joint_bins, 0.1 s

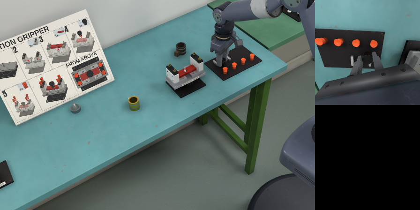R joints -2 45 75 0 60 -10, 575 17 35, 0 1 -100, -20 98 1, 30. Torso joints 471. Base. Camera -203 880 1030, 57 -38 -73, -63 -77 -9

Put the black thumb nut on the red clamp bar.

128 124 126 128 134 128 1 128 128 128 128
